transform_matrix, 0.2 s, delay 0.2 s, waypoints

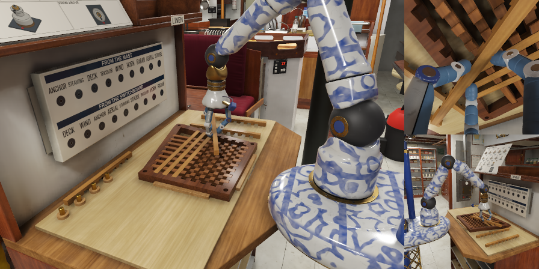R 459 -155 80, 2 -1 -100, 91 41 2, 36, tips 0 -9 146, 29 18 146, -30 17 146. Base. Camera 143 677 487, 37 -83 -43, -92 -39 -2
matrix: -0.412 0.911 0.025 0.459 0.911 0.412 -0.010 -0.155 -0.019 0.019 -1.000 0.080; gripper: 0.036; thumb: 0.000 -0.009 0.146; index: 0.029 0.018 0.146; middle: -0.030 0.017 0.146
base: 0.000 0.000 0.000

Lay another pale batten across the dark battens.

matrix: -0.068 0.997 0.022 0.458 0.997 0.069 -0.021 -0.058 -0.022 0.020 -1.000 0.074; gripper: 0.022; thumb: 0.000 0.000 0.141; index: 0.026 0.011 0.145; middle: -0.028 0.010 0.145
